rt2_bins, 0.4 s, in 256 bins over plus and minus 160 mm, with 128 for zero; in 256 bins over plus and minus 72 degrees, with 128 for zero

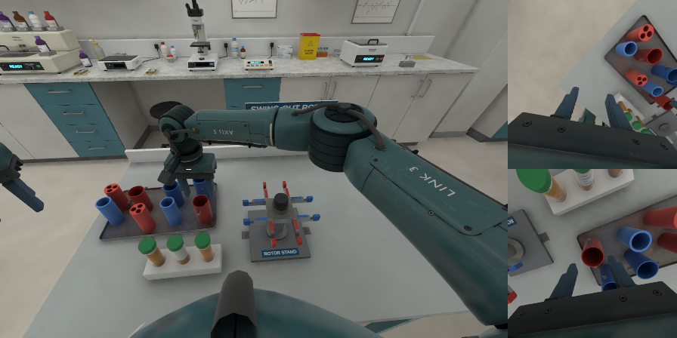R 473 120 120, -1 0 -100, 10 100 -1, 56. L 346 410 234, 0 0 -100, 53 -85 0, 50. Base. Camera 113 -6 522, 74 -5 -67, -7 -100 0

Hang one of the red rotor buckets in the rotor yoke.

0 127 129 125 128 128 128 124 128 128 128 128 128 128 140 128 128 128
